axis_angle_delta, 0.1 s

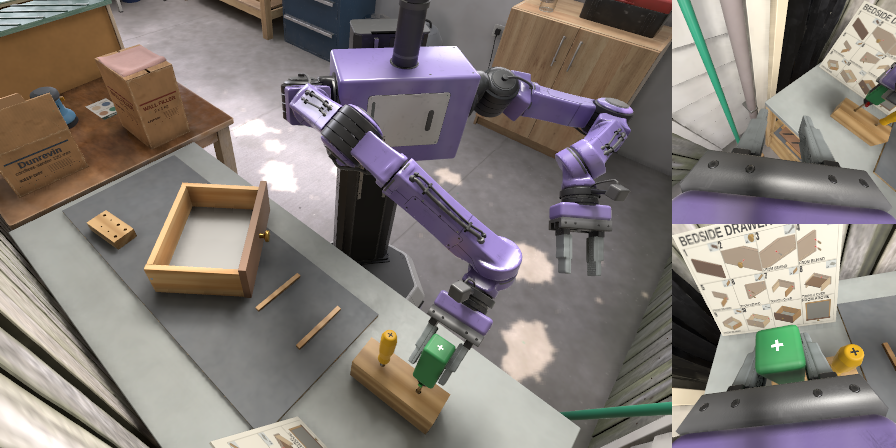R 692 -90 969, 56 -61 -56, -74 -68 -1, 46. L 565 237 1022, 80 -18 -57, -23 -97 0, 45. Base. Camera 938 -313 1624, -66 13 -74, 15 99 4

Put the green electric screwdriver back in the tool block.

right position: 0.0 0.0 -2.2; rotation: -0.54 0.72 0.44 0.1; gripper: 3.6
left position: 0.0 0.0 0.0
base: 0.0 0.0 0.0
